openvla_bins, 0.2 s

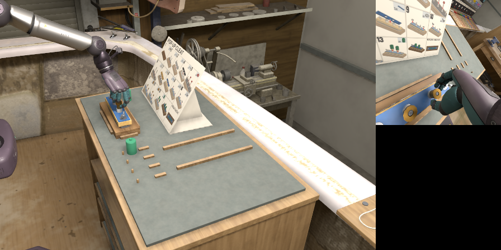R -281 -94 1449, -16 79 59, 82 44 -37, 30, tips 15 24 125, 24 69 125, 6 69 125, -10 40 64, -22 40 57. Base. Camera 792, 0 -85 -52

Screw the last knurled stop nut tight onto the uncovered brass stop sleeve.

128 127 129 129 60 87 77 128 128 128 128 128 128 128 128 128 128 128 129 128 128 129 128 128 128
